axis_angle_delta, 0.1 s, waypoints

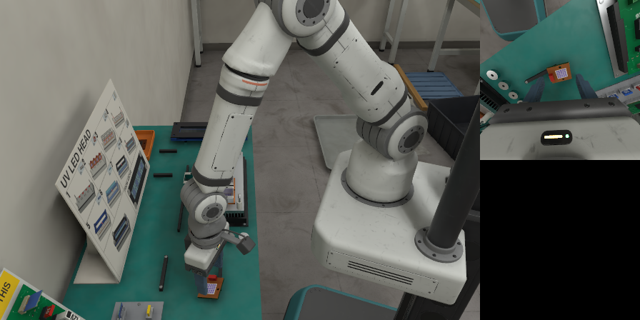R 352 314 856, 0 -1 -100, 3 100 -1, 63. Base. Camera 86 811 1600, 29 -74 -61, -93 -36 -1

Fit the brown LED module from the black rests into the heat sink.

position: 0.5 0.1 -0.1; rotation: -0.18 0.84 0.51 6.0
base: 0.1 0.0 0.0
